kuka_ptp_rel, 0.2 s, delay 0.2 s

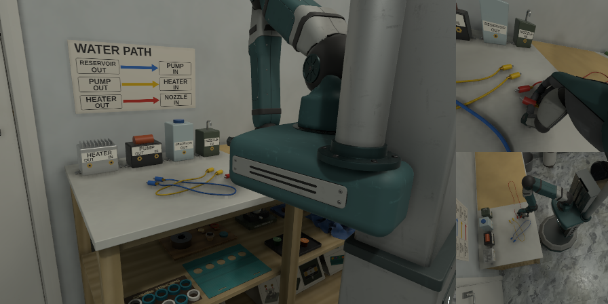R joints 26 51 139 -53 36, 443 -149 -4, 32 24 -92, 59 -81 0, 3, tips 18 33 104, 19 58 105, 6 43 71. Torso joints 669. Base. Camera -191 512 338, 69 -68 -25, -70 -72 2

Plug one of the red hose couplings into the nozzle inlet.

PTP_REL {A1 0.01, A2 -1.04, A3 0.53, A4 0.50, A5 0.00}
GRIP(0.0)
SET_thumb({thumb_x -0.3, thumb_y -2.8, thumb_z 1.3})
SET_index({index_x -0.1, index_y 2.1, index_z 1.5})
SET_middle({middle_x 0.1, middle_y 0.1, middle_z -1.7})
